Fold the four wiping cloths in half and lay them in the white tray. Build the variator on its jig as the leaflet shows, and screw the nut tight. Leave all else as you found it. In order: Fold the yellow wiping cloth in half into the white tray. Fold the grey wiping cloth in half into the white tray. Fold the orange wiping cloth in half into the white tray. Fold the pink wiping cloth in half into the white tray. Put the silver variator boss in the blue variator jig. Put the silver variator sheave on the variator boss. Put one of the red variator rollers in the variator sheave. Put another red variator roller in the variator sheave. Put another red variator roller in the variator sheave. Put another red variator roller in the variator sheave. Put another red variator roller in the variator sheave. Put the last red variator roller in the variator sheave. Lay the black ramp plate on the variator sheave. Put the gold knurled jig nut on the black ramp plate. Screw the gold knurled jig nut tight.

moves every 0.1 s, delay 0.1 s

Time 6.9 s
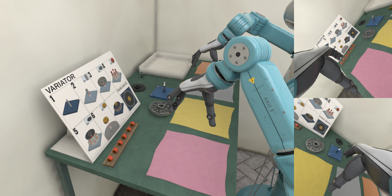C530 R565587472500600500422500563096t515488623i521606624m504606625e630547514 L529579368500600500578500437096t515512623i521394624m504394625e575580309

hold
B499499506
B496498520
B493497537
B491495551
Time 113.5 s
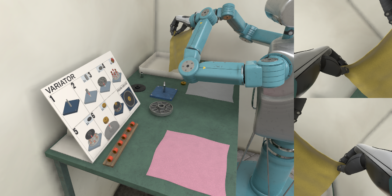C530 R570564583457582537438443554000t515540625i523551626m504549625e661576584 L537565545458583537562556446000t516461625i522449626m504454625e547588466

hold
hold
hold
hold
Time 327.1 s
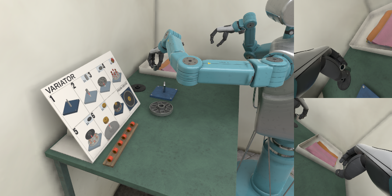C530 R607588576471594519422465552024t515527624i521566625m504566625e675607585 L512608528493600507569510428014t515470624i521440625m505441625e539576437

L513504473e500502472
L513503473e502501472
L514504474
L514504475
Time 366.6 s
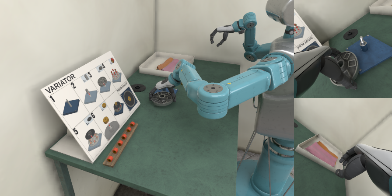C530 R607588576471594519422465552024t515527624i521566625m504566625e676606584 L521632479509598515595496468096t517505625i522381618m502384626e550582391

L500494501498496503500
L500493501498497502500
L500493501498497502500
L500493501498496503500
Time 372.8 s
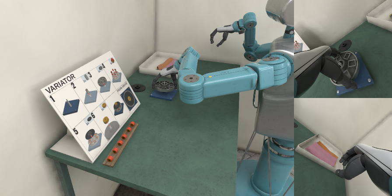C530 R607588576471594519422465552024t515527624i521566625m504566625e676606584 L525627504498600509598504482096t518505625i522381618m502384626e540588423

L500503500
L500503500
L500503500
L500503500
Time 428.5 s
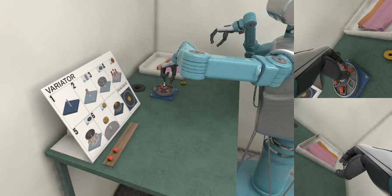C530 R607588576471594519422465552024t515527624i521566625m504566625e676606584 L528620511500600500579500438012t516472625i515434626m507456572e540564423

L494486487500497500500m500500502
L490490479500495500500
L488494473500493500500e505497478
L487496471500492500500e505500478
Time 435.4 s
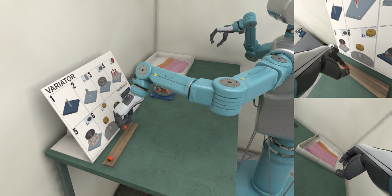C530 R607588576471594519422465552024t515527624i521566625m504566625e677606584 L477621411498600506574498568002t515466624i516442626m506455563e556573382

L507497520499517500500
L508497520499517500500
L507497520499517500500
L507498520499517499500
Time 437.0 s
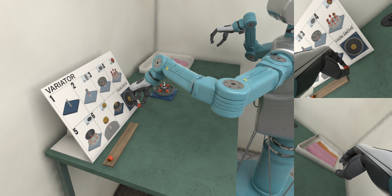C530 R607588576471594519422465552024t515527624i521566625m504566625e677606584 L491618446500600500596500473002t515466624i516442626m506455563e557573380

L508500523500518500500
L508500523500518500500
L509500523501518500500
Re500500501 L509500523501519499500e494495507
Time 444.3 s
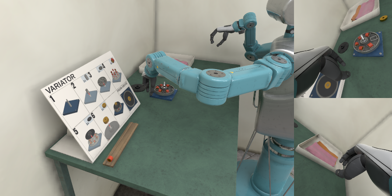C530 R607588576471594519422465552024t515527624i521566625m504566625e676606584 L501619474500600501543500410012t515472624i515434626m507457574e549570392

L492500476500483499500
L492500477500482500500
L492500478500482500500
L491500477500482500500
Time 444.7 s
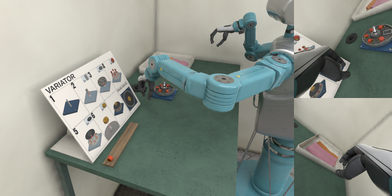C530 R607588576471594519422465552024t515527624i521566625m504566625e676606584 L498619464501600501565500424012t515472624i515434626m507457574e553572386

L491500477500481499500
L492500477500481499500
L492500477499481500500
L492500477499482500500
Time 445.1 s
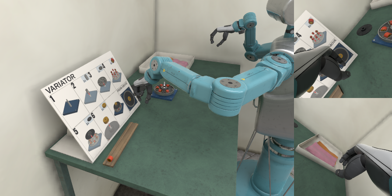C530 R607588576471594519422465552024t515527624i521566625m504566625e676606584 L494619454502600502583499445012t515472624i515434626m507457574e556573382

L492500477500482499500
L492500477500482499500
L492500477500482500500
L492500477500482500500
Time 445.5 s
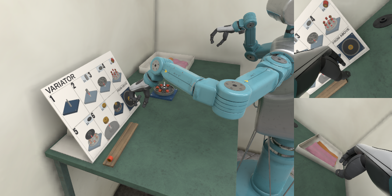C530 R607588576471594519422465552024t515527624i521566625m504566625e676606584 L490619444502600502595498469012t515472624i515434626m507457574e558573379

L492500478500482500500
L492500477500483500500
L492500477500483500500
L492501477499482500500
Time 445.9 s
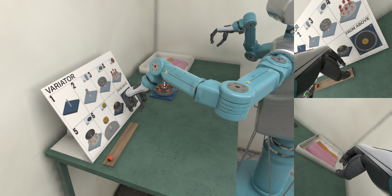C530 R607588576471594519422465552024t515527624i521566625m504566625e676606584 L486619434502600503600498495012t515472624i515434626m507457574e560574378

L492501477499481500500
L492501477500481500500
L492501477500481500500
L492501477500481500500
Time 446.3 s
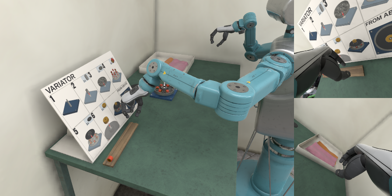C530 R607588576471594519422465552024t515527624i521566625m504566625e676606584 L483619424501600504597498523012t515472624i515434626m507457574e560574377

L491501477500480500500
L492501477500480500500
L492502477500481500500
L492502477500481500500
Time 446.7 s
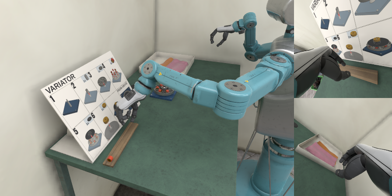C530 R607588576471594519422465552024t515527624i521566625m504566625e676606584 L479619415500600504587498550012t515472624i515434626m507457574e559574379

L492502477500481500500
L492502478500482500500
L492503478500483501500
L492503478500484501500e494497506
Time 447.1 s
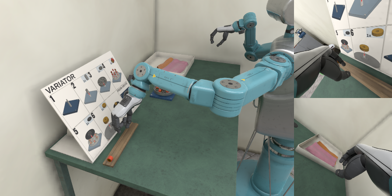C530 R607588576471594519422465552024t515527624i521566625m504566625e676606584 L475620405499600505570497572012t515472624i515434626m507457574e556573381

L493503478500484500500e494496507
L493503479500485500500e493497508
L492504479500487500500e492497508
L492504480500488500500
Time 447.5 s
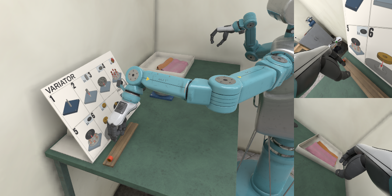C530 R607588576471594519422465552024t515527624i521566625m504566625e677606584 L472622396498600505552497586012t515472624i515434626m507457574e554572385

L493503480499489500500
L493505479498491500500
L492507479498492499500
L493510481497493498500
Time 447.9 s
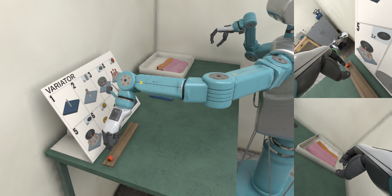C530 R607588576471594519422465552024t515527624i521566625m504566625e676606584 L468624387498600503538498592012t515472624i515434626m507457574e551571389

L494511485497494498500
L496512490
L498512496499499500500
L500511499
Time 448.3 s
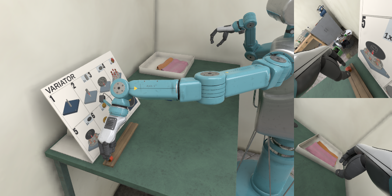C530 R607588576471594519422465552024t515527624i521566625m504566625e676606584 L466629381500600500531500595012t515472624i515434626m507457574e547572395

L500509500
L500507500
hold
hold
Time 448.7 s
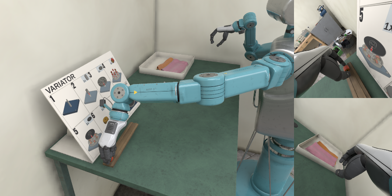C530 R607588576471594519422465552024t515527624i521566625m504566625e676606584 L466632381500600500531500595012t515472624i515434626m507457574e547574396

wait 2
Lt500497500i500505500
Lt500495500i501507500
Lt500495500i501507500
Lt500495500i501508500
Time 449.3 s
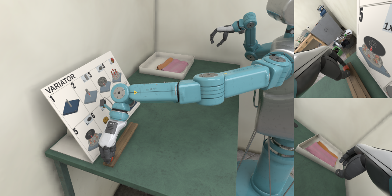C530 R607588576471594519422465552024t515527624i521566625m504566625e676606584 L466632381500600500531500595006t515469624i516439626m507457574e547574396

Lt500495500i501507500
Lt500498499i500504498
Lt500494498i501507497m500500499
Lt501490496i502511495m500500497
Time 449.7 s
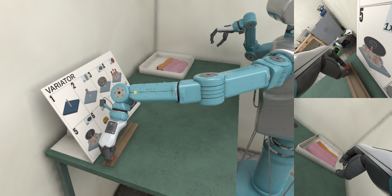C530 R607588576471594519422465552024t515527624i521566625m504566625e676606584 L466632381500600500531500595003t515468625i516442626m507457574e547574396

Lt501488496
Li502511496m500500497
L500499500m500500497
L500494500m500500497
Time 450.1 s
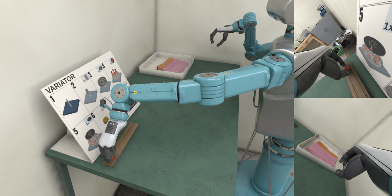C530 R607588576471594519422465552024t515527624i521566625m504566625e676606584 L466632381500600500531500595002t515467624i516443626m507456571e547574396

L500489501m500500497
L503486506501503500500
L506485511502507501500m500500497
L511486519504512502500
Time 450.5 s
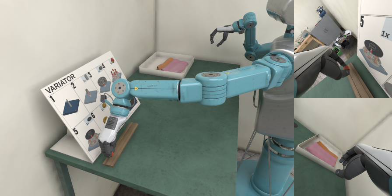C530 R607588576471594519422465552024t515527624i521566625m504566625e676606584 L467627383499600501534499594002t515467624i516443626m507456567e548573394

L514487525504516503500
L515489526503517502500m500500497
L513491525501517501500
L512493524500517500500
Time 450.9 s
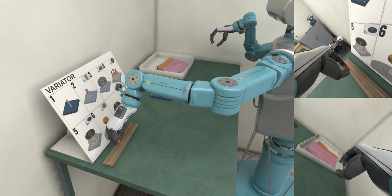C530 R607588576471594519422465552024t515527624i521566625m504566625e676606584 L473622393497600506555497584002t515467624i516443626m507456564e555573383

L512493524500517499500m500499499
L512493523500517499500
L511494523499518500500
L511494523499518500500
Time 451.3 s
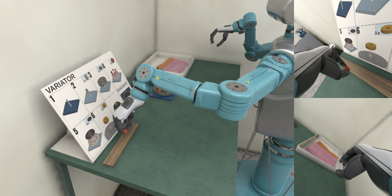C530 R607588576471594519422465552024t515527624i521566625m504566625e676606584 L478619403498600505574498567002t515467624i516443626m507455563e559574378

L512495523499518499500
L512495523499518499500
L511495523499518500500
L511495524499519500500
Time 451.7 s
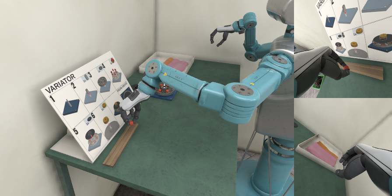C530 R607588576471594519422465552024t515527624i521566625m504566625e676606584 L483617413499600503589499545002t515467624i516443626m507455563e562574375

L512496523499519500500
L512497523499518500500
L512497523499518499500e502503499
L512497524499519499500e502503500
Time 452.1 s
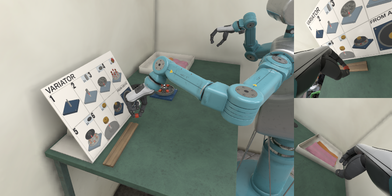C530 R607588576471594519422465552024t515527624i521566625m504566625e676606584 L489615423500600501598500519002t515467624i516443626m507455563e564575374

L512497524500519500500e502502500
L512497524500518500500e501500500
L512498524500518500500t502489497e500499501
L512498526500518500500e499499502
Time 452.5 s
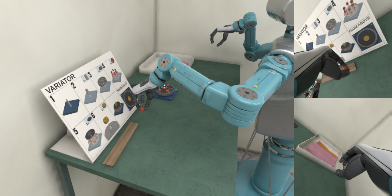C530 R607587576471594519422465552024t515527624i521566625m504566625e676606584 L494614433500600500600500491002t515467624i516443626m507455563e564576373

L513498525500518500500e498500502
L513498525500519500500
L513499526500519500500
L514499527500519500500
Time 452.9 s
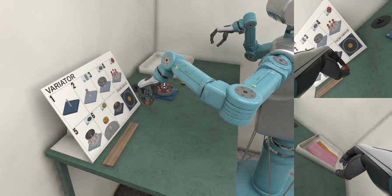C530 R607588576471594519422465552024t515527624i521566625m504566625e676606584 L500613443500600500593500464003t516467624i516443626m507455563e563575374

L514499526500520499500
L514499527500520499500
L514499527501520500500
L514499527501520500500
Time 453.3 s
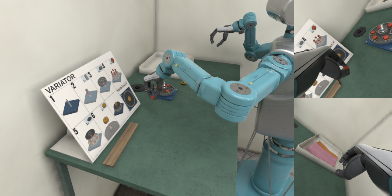C530 R607588576471594519422465552024t515527624i521566625m504566625e676606584 L506613455500600499579499439003t516467624i516443626m507455563e561574377

L514499527500519500500
L513499527500519500500
L513499527500519500500
L514499527500519500500
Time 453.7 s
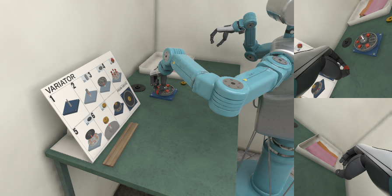C530 R607588576471594519422465552024t515527624i521566625m504566625e676606584 L512612466500600499558500419003t516467624i516443626m507455563e557572381

L514499527500519500500e488492514
L513500526501518500500e489491515
L513499526501517500500
L513500525500516499500
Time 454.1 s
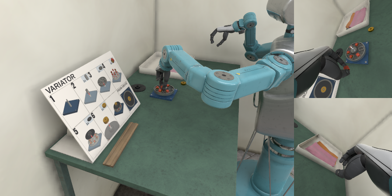C530 R607588576471594519422465552024t515527624i521566625m504566625e676606584 L518612478499600500534500406003t516467624i516443626m507455563e552569387

L513500525500515499500
L512500524500514500500
L512500523500514500500
L512500524501513500500
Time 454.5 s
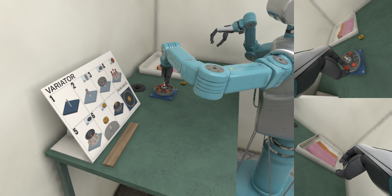C530 R607588576471594519422465552024t515527624i521566625m504566625e676606584 L524612488500600499512499401003t516467624i516443626m507455563e548567395

L512501525501512500500
L513504524500512500500e492493521
L512505523500512500500e492495523
L509505518500509500500
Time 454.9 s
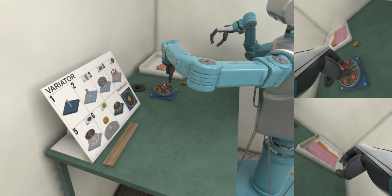C530 R607588576471594519422465552024t515527624i521566625m504566625e676606584 L529613499500600500493500400003t516467624i516443626m507455563e544565404

L507507513500506500500
L504508506
L501510502
L500512500
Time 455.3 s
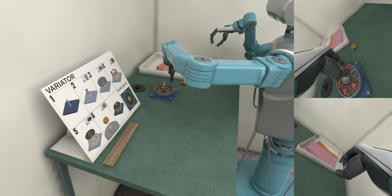C530 R607588576471594519422465552024t515527624i521566625m504566625e676606584 L532616503500600500486500401003t516467624i516443626m507455563e542566410

L499514500
L499515500
L500516499
L500510500
